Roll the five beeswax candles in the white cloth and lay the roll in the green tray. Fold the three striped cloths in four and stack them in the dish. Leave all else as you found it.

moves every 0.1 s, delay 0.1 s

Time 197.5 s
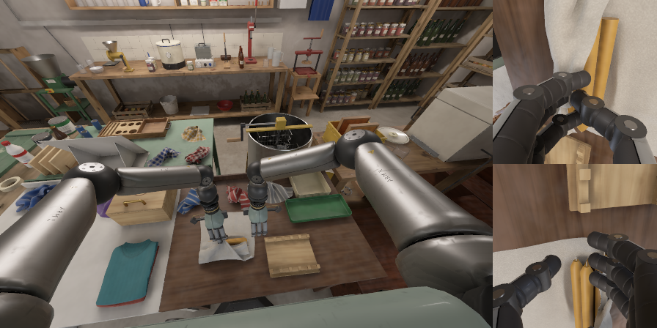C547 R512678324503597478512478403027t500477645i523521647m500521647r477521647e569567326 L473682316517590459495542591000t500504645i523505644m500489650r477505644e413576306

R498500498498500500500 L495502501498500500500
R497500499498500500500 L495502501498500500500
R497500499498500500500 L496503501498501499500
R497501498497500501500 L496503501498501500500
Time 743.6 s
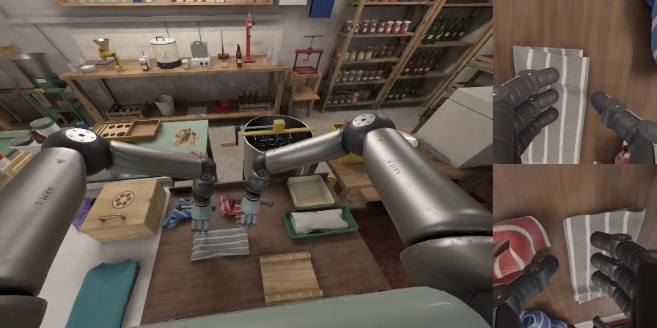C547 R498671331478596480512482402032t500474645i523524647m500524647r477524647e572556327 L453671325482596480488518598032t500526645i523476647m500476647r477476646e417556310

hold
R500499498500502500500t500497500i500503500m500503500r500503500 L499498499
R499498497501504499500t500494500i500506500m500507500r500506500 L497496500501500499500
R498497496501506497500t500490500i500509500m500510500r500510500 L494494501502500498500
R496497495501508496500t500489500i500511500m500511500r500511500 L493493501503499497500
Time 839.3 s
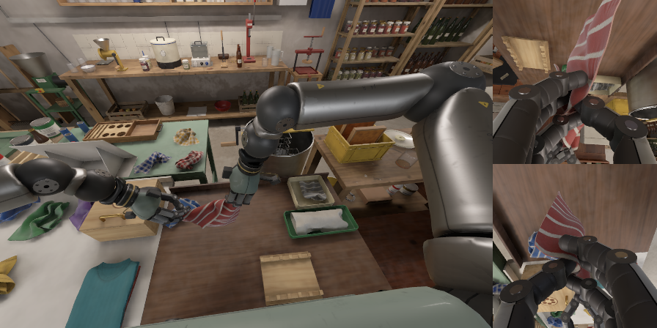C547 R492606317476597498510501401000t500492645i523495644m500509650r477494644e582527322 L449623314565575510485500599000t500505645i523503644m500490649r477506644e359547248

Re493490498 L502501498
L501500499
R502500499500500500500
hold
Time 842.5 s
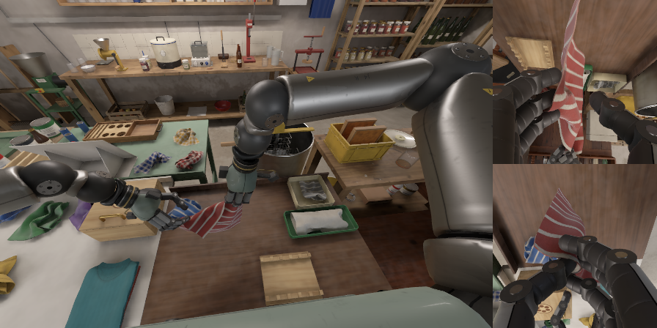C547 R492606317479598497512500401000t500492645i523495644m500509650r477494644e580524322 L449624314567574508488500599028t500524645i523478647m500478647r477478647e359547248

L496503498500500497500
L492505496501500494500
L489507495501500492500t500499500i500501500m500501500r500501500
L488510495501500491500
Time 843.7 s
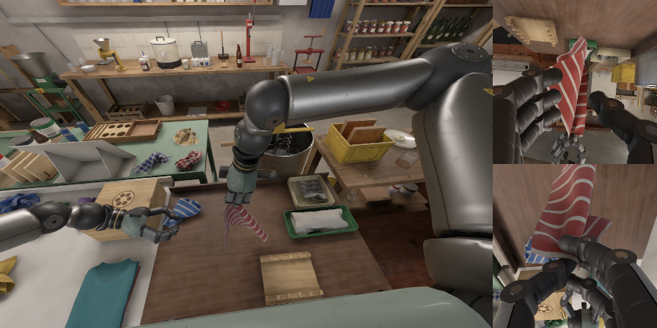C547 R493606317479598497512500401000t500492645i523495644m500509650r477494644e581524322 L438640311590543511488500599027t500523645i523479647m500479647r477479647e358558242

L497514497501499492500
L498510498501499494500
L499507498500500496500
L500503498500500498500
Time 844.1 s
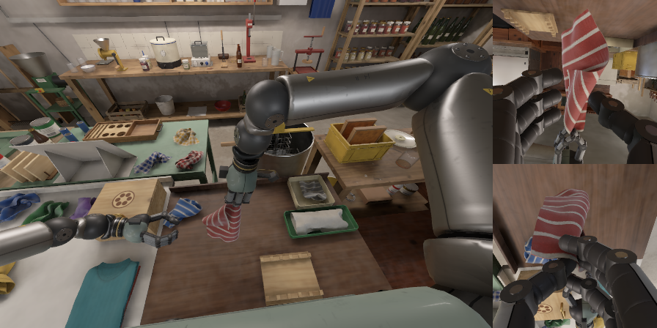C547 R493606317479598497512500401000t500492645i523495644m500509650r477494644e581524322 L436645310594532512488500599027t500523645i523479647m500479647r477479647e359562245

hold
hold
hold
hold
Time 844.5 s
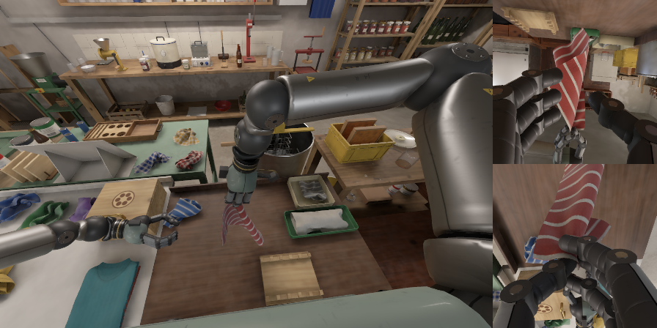C547 R493606317479598497512500401000t500492645i523495644m500509650r477494644e581524322 L436646309594531512488500599027t500523645i523479647m500479647r477479647e359562245

hold
hold
hold
hold
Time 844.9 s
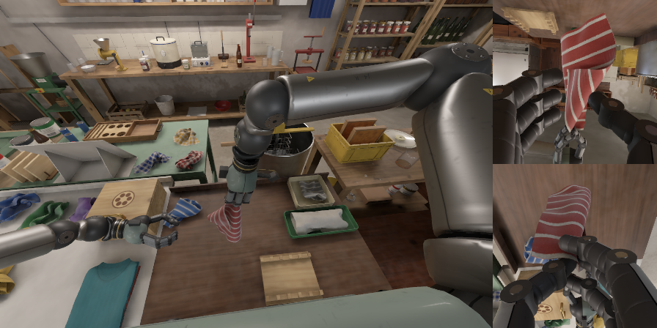C547 R492606317479598497512500401000t500492645i523495644m500509650r477494644e581524322 L436646310594531512488500599027t500523645i523479647m500479647r477479647e359562245

hold
hold
hold
hold
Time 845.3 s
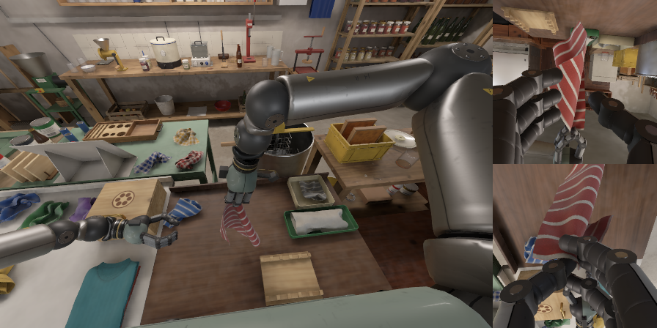C547 R492606317479598497512500401000t500492645i523495644m500509650r477494644e581524322 L436646310594531512488500599027t500523645i523479647m500479647r477479647e359562245

hold
hold
hold
hold
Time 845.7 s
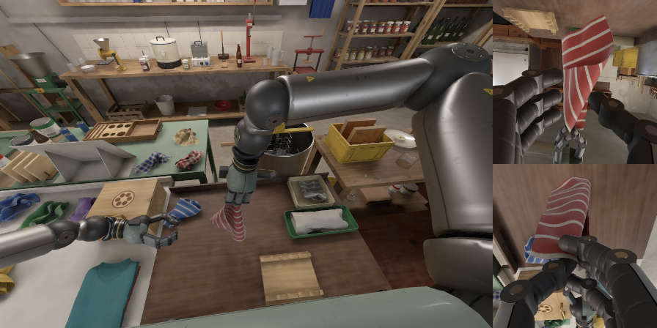C547 R492606317479598497512500401000t500492645i523495644m500509650r477494644e581524322 L436646310594531512488500599027t500523645i523479647m500479647r477479647e359562245

hold
hold
hold
hold
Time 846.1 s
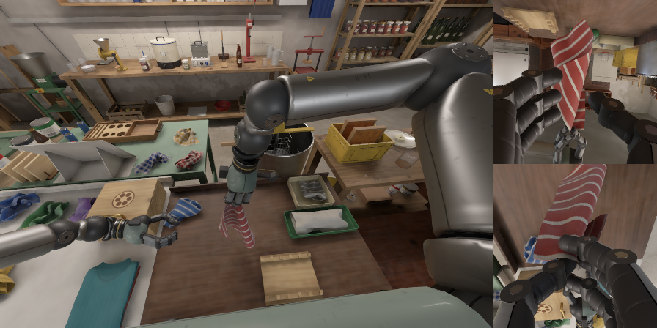C547 R493606317479598497512500401000t500492645i523495644m500509650r477494644e581524322 L436646310594531512488500599027t500523645i523479647m500479647r477479647e359562245

hold
hold
hold
hold
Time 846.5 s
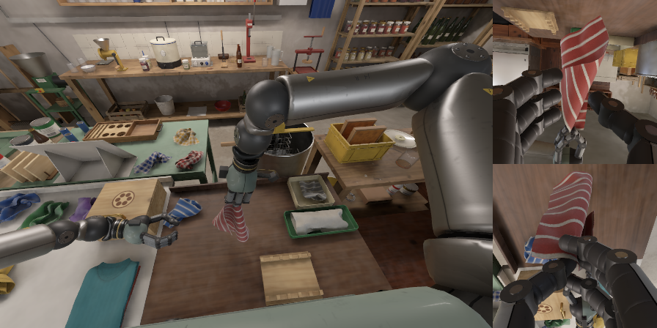C547 R492606317479598497512500401000t500492645i523495644m500509650r477494644e581524322 L436646310594531512488500599027t500523645i523479647m500479647r477479647e359562245

hold
hold
hold
hold
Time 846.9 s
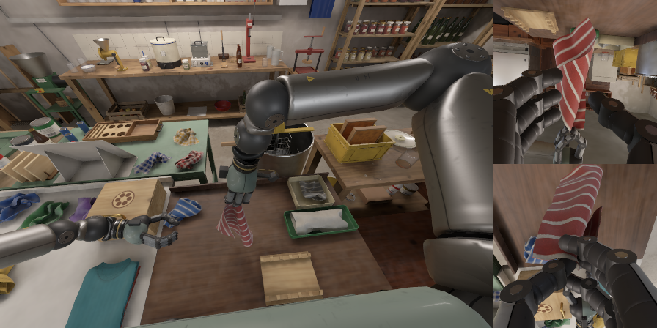C547 R492606317479598497512500401000t500492645i523495644m500509650r477494644e581524322 L436646310594531512488500599027t500523645i523479647m500479647r477479647e359562245

hold
hold
hold
hold
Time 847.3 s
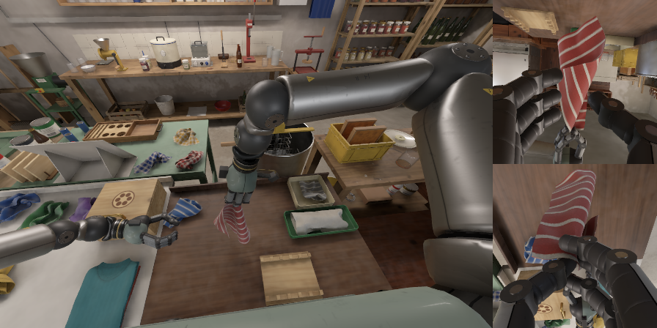C547 R492606317479598497512500401000t500492645i523495644m500509650r477494644e581524322 L436646310594531512488500599027t500523645i523479647m500479647r477479647e359562245

hold
hold
hold
hold
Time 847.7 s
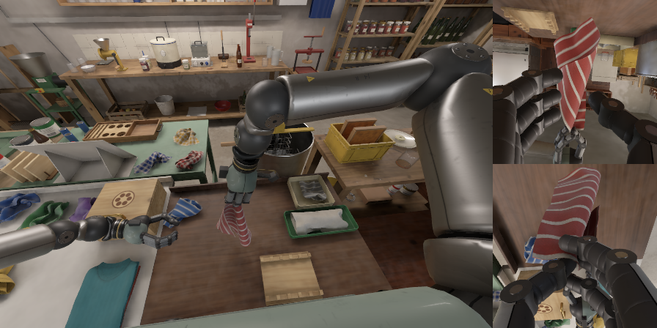C547 R492606317479598497512500401000t500492645i523495644m500509650r477494644e581524322 L436646310594531512488500599027t500523645i523479647m500479647r477479647e359562245

hold
hold
hold
hold
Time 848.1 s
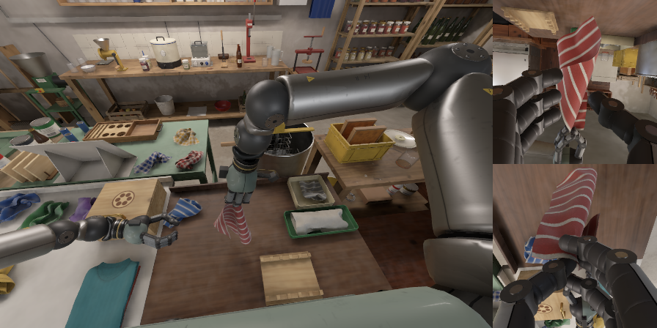C547 R492606317479598497512500401000t500492645i523495644m500509650r477494644e581524322 L436646310594531512488500599027t500523645i523479647m500479647r477479647e359562245

hold
hold
hold
hold
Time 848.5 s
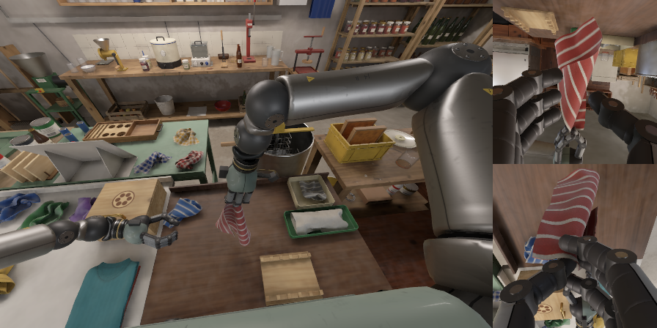C547 R492606317479598497512500401000t500492645i523495644m500509650r477494644e581524322 L436646310594531512488500599027t500523645i523479647m500479647r477479647e359562245

hold
hold
hold
hold
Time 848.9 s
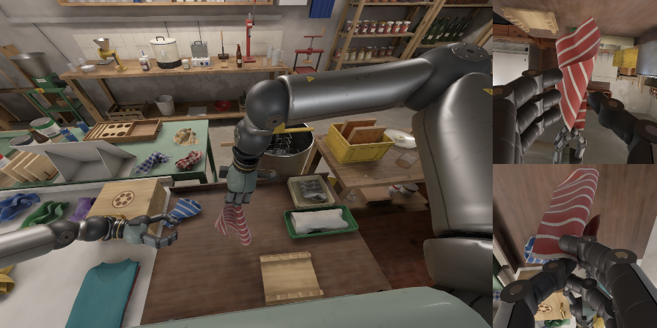C547 R492606317479598497512500401000t500492645i523495644m500509650r477494644e581524322 L436646310594531512488500599027t500523645i523479647m500479647r477479647e359562245

hold
hold
hold
hold
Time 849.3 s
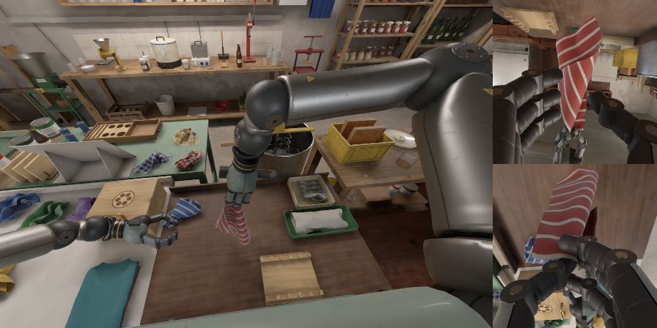C547 R493606317479598497512500401000t500492645i523495644m500509650r477494644e581524322 L436646310594531512488500599027t500523645i523479647m500479647r477479647e359562245

hold
hold
hold
hold
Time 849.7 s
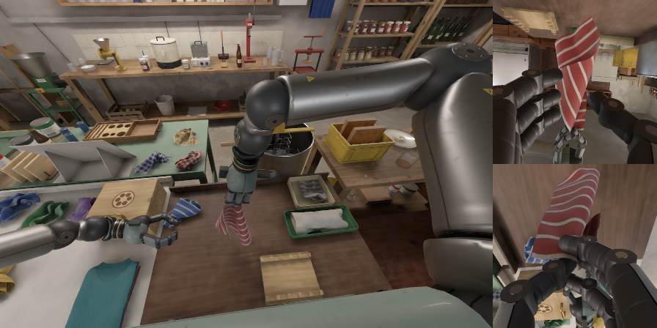C547 R492606317479598497512500401000t500492645i523495644m500509650r477494644e581524322 L436646310594531512488500599027t500523645i523479647m500479647r477479647e359562245

hold
hold
hold
hold
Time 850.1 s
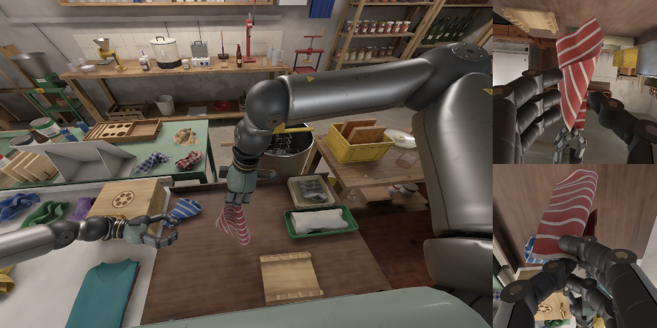C547 R492606317479598497512500401000t500492645i523495644m500509650r477494644e581524322 L436646310594531512488500599027t500523645i523479647m500479647r477479647e359562245

hold
hold
hold
hold
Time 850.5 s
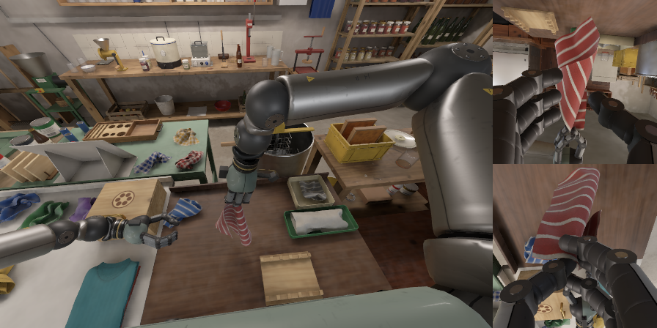C547 R493606317479598497512500401000t500492645i523495644m500509650r477494644e581524322 L436646310594531512488500599027t500523645i523479647m500479647r477479647e359562245

hold
hold
hold
hold
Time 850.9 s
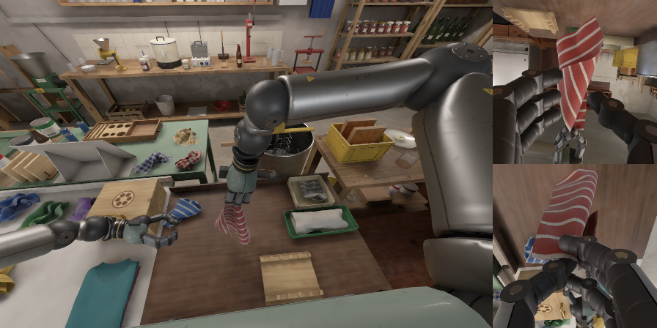C547 R493606317479598497512500401000t500492645i523495644m500509650r477494644e581524322 L436646310594531512488500599027t500523645i523479647m500479647r477479647e359562245

hold
hold
hold
hold
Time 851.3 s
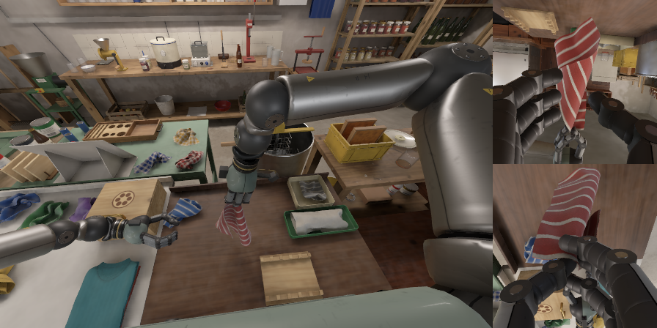C547 R492606317479598497512500401000t500492645i523495644m500509650r477494644e581524322 L436646310594531512488500599027t500523645i523479647m500479647r477479647e359562245

hold
hold
hold
hold
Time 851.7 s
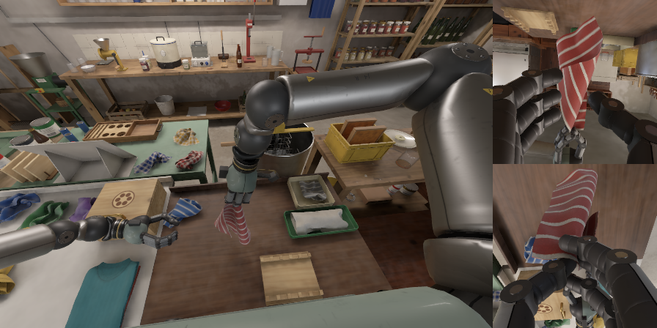C547 R492606317479598497512500401000t500492645i523495644m500509650r477494644e581524322 L436646310594531512488500599027t500523645i523479647m500479647r477479647e359562245

hold
hold
hold
R501499499500502500500 L502499499
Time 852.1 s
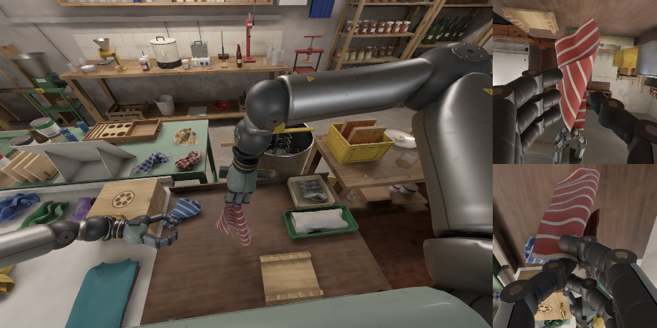C547 R492606317479598497512500401000t500492645i523495644m500509650r477494644e581524322 L436646310594531512488500599027t500523645i523479647m500479647r477479647e359562245

R501500499500504500500 L504499500500498500500
R501500500501506500500 L506498500500497500500
R501499500501509500500 L506498499500496500500
R501499500500511500500 L507498499500495500500
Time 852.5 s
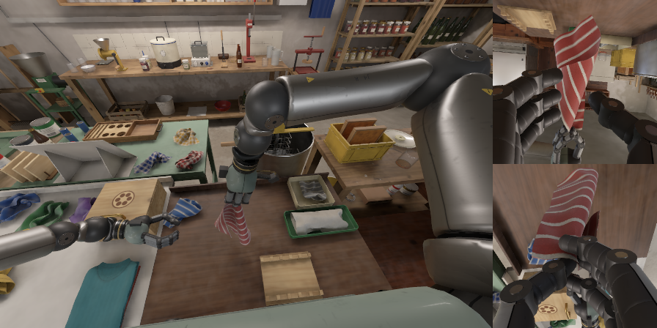C547 R492606317479598499505500400000t500492645i523495644m500509650r477494644e580524322 L437646310594531514485500599027t500523645i523479647m500479647r477479647e359562243

R501499500500512500500 L508498499500495500500
R501499501500512500500e498494499 L509498500501495500500
R501499501500513500500e497489497 L509498500500495500500
R501499501500513500500 L508497499500495500500
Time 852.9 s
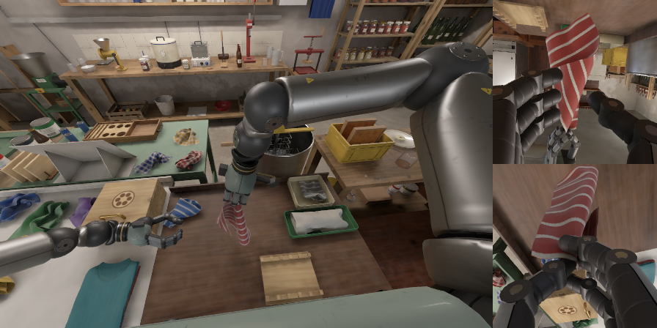C547 R492606318480598503486500401000t500493645i523495644m500509650r477494644e579522321 L441645310593531522477500597027t500523645i523479647m500479647r477479647e358563241

R501499501500512500500 L508497499500495500500
R501499501501512500500e497497500 L509498500500494500500
R501500500501512500500 L509498500500494500500
R501500500500513500500 L508497500501495501500
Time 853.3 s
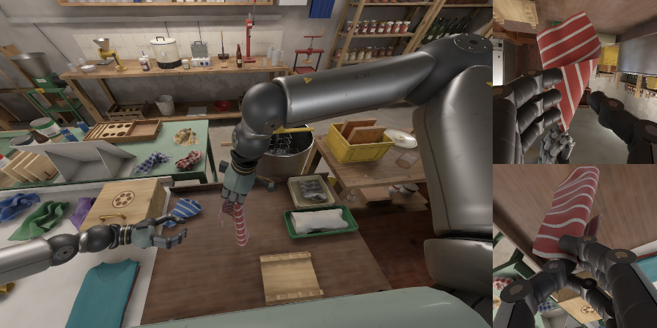C547 R492606319481598507467501406000t500493645i523495644m500509650r477494644e578520321 L444645311591531529469500595027t500523645i523479647m500479647r477479647e358563239

R501499501500513500500 L508497499500495501500
R501499501500512500500e496491498 L509498499500495500500
R501499501500512500500e495485495 L509498500500495500500
R501499501501513500500 L509497500500495500500
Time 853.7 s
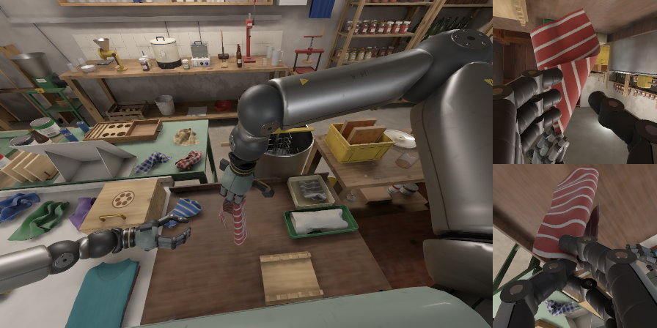C547 R492606320482598510450500414000t500493645i523495644m500509650r477494644e575517320 L447644311588531536462500593027t500523645i523479647m500479647r477479647e358563238

R501499501501513500500 L508498500500494500500
R501499501500512501500 L510498500501494500500
R501499501500512501500 L512498500500494500500
R501499501500513500500e492496500 L514497501500493500500
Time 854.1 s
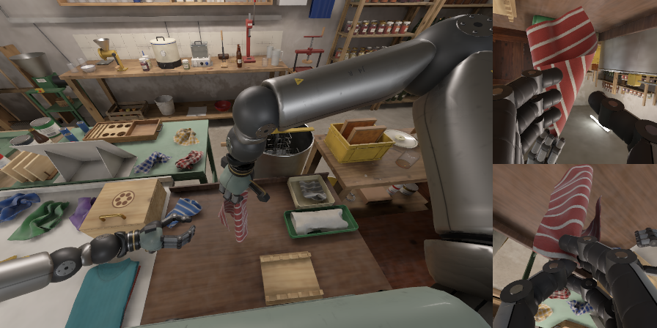C547 R492606321484598514434500425000t500493645i523495644m500509650r477494644e574516320 L451643312584531544454500589027t500523645i523479647m500479647r477479647e358564237

R500499501500513500500e490489497 L514497501500491500500
R500499501500513500500e490486495 L513497500500491500500
R500499500500512500500 L513498500500491500500
R500499500501512500500 L514498501500491500500
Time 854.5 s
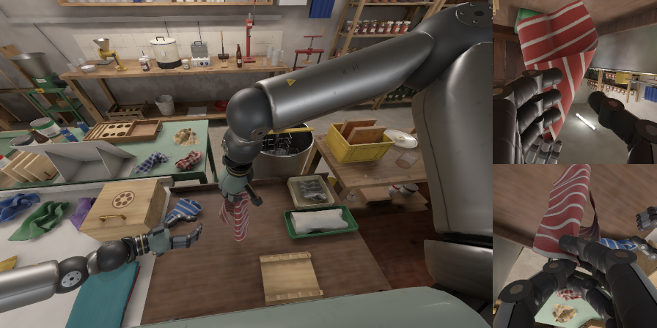C547 R492606322488598517420500440000t500493645i523495644m500509650r477494644e569512319 L456643313578531554443500582027t500523645i523479647m500479647r477479647e358567239

R501500501500513500500 L515498501500492500500
R501500502500513500500 L514497502501492500500
R500499502500512500500e492497499 L514497502501491500500
R500499501500512500500e491490495 L514497501500491500500
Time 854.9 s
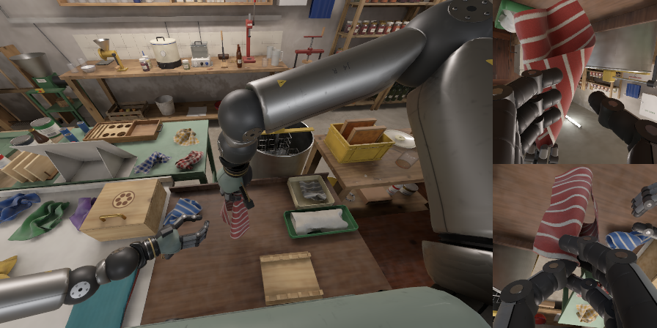C547 R491606323491598519410500456000t500493645i523495644m500509650r477494644e566512319 L462642314571530564433500574027t500523645i523479647m500479647r477479647e360572243

R501499500501512500500e490487493 L514498500500492500500
R500498501501511500500 L513498500500492500500
R501499501500510500500 L511498500500493500500
R501499501500508501500 L509498501500495501500
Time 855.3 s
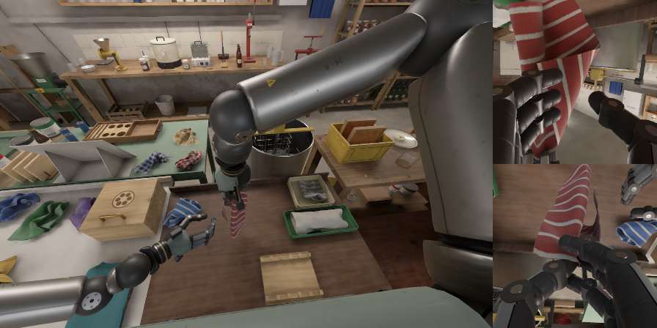C546 R491605324495598521404501473000t500493645i523495644m500509650r477494644e562508317 L467641315562530572424500565027t500523645i523479647m500479647r477479647e363578248

R501500500500505501500 L506499501500496501500
L504499500500498500500
hold
hold
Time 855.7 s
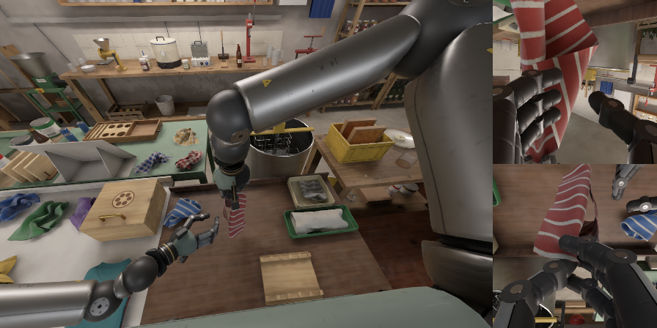C547 R491606324495598521402500479000t500493645i523495644m500509650r477494644e562508317 L469641316559531575421500562027t500523645i523479647m500479647r477479647e364580249

hold
hold
L501499499
hold
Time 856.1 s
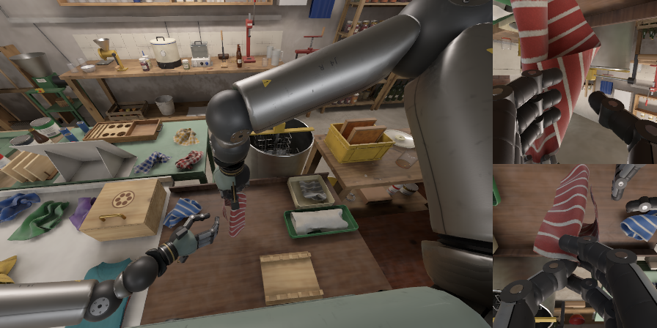C547 R491606324495598521402500479000t500493645i523495644m500509650r477494644e562508317 L469641316559531575421500562027t500523645i523479647m500479647r477479647e364580249

hold
hold
hold
hold
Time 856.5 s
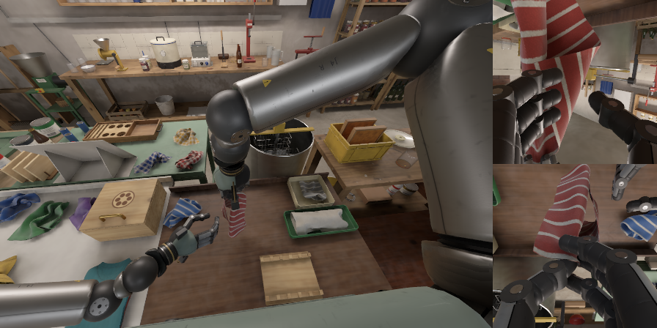C547 R491606324495598521402500479000t500493645i523495644m500509650r477494644e562508317 L469641316559531575421500562027t500523645i523479647m500479647r477479647e364580249

R502499499
hold
R502499499
hold
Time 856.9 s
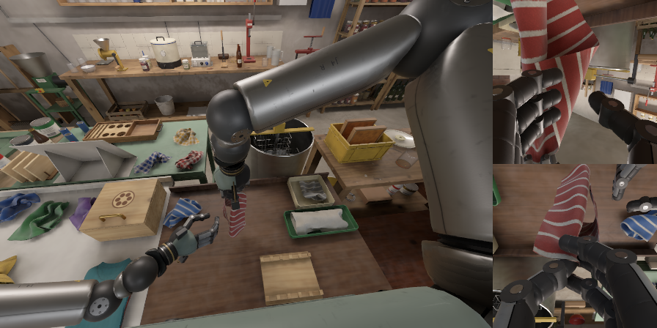C547 R491606324495598521402500479000t500493645i523495644m500509650r477494644e562508317 L469641316559531575421500562027t500523645i523479647m500479647r477479647e364580249

hold
hold
hold
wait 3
R500499500501502500500 L501499499500498500500
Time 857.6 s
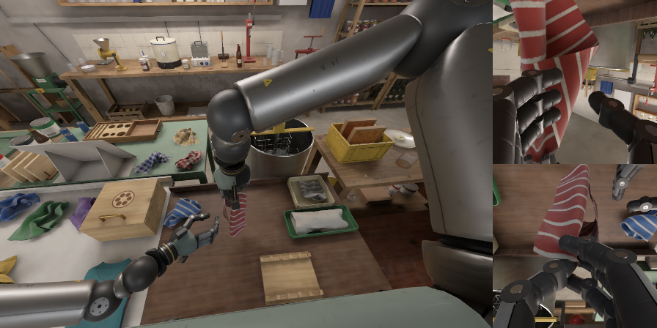C547 R491606324495598521402500479000t500493645i523495644m500509650r477494644e562508317 L469641316559531575421500562027t500523645i523479647m500479647r477479647e364580249

R499499502502503500500 L500499498500496500500
R497499505504505500500 L500499498500495500500
R496499507505506500500e487495497 L499499498500493500500
R495498508506507501500e484489493 L499498498500491500500
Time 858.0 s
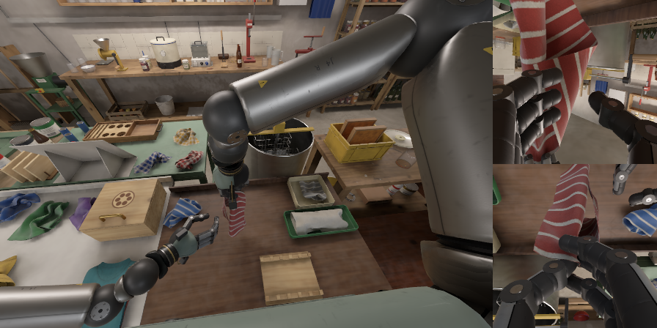C547 R490606326497597525401501485000t500493645i523495644m500509650r477494644e558507316 L468641316554531578418500557027t500523645i523479647m500479647r477479647e365583249

R494498509507508501500e481487491 L499498498500490501500
R494498509507509500500e479491493 L499499499500489501500
R493499510507509500500e479496495 L500499500501489500500
R493499510507508500500e479499496 L501498501501489500500
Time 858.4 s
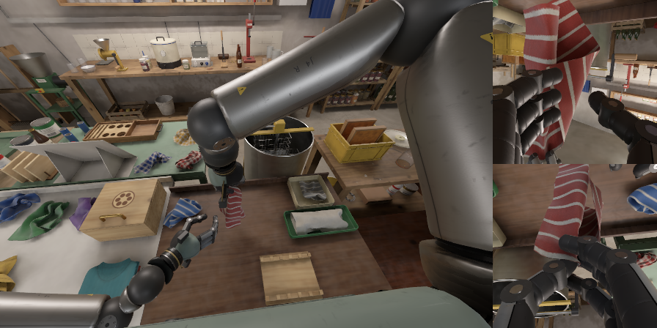C547 R486605330500594534400501497000t500493645i523495644m500509650r477494644e550503313 L467641316541531586410500544027t500523645i523479647m500479647r477479647e370593251

R493499510507508500500e477495492 L502498501500489500500
R493498510507509500500e475491488 L502498501500490500500e518529495
R493498510508509500500e474495489 L502499500500490500500e520530488
R493498510508508499500e475500493 L502499501500489500500e522532487
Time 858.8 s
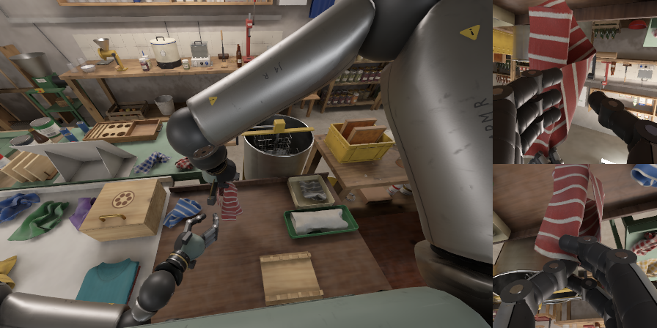C547 R483605335506590543401501511000t500493645i523495644m500509650r477494644e539500309 L467640316528531591404500529027t500523645i523479647m500479647r477479647e378605248

R494498510507508499500 L504498503500490500500e525531488
R494499509507507499500 L505498504500491501500e525528489
R495499508506506500500 L504499503500492501500e523524489
R496499505504505500500e485501494 L503499502501493500500e518518489
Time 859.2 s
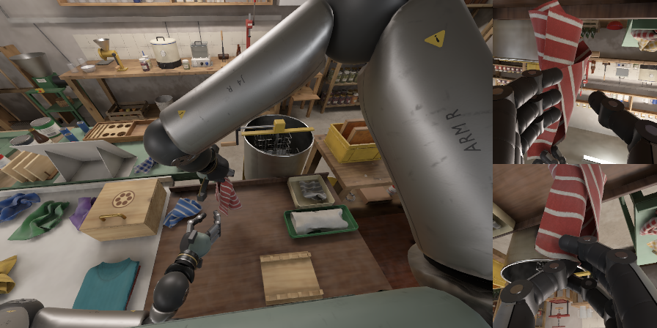C547 R479605340512585552402501522000t500493645i523495644m500510650r477494644e530502306 L468640318514531594401500515027t500523645i523479647m500479647r477479647e388617243

R498499503503503499500e487499493 L503499501501495500500e513512490
R500499501
hold
L501499500500500500500
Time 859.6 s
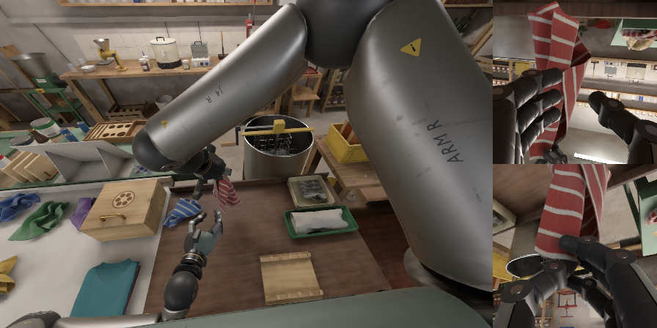C546 R478605342515583554403501526000t500493645i523495644m500510650r477494644e527502305 L468640319508531595400500509027t500523645i523479647m500479647r477479647e392621241

hold
hold
hold
hold
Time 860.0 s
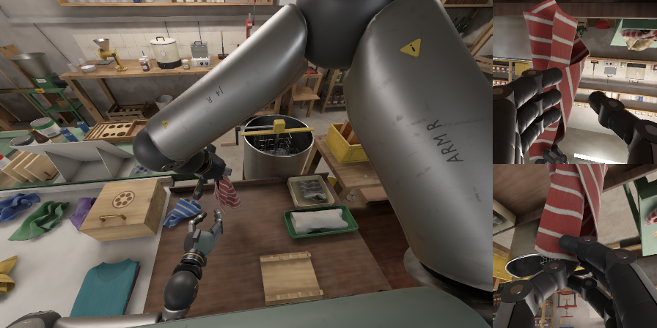C547 R478605342515583554403501526000t500493645i523495644m500510650r477494644e527502305 L468640319508531595400500509027t500523645i523479647m500479647r477479647e392621241

R501499499500501501500
hold
R501499499500500500500
hold
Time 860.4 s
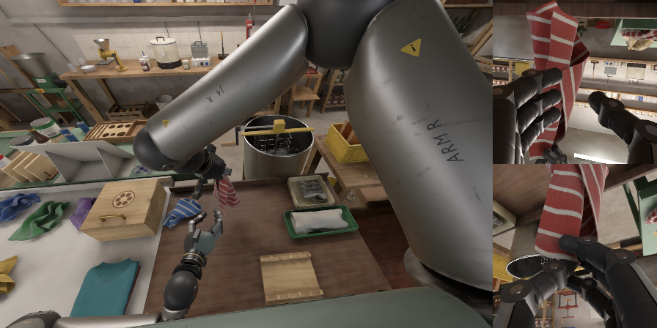C547 R478605342515583554404500527000t500493645i523495644m500510650r477494644e527502305 L468640319509531595400500509027t500523645i523479647m500479647r477479647e392621241

hold
hold
hold
hold
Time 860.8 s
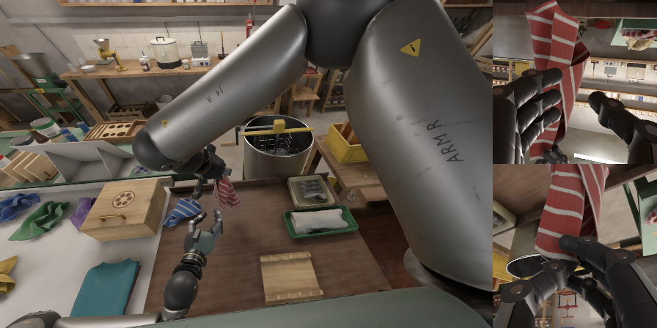C547 R478605342515583554404500526000t500493645i523495644m500510650r477494644e527502305 L468640319509531595400500509027t500523645i523479647m500479647r477479647e392621241

hold
hold
hold
hold
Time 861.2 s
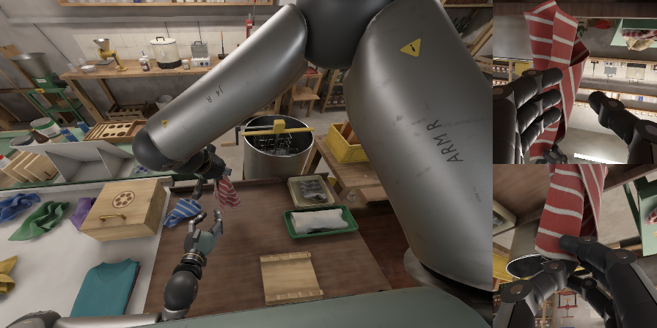C547 R478605342515583554404500526000t500493645i523495644m500510650r477494644e527502305 L468640319509531595400500509027t500523645i523479647m500479647r477479647e392621241

hold
hold
hold
hold
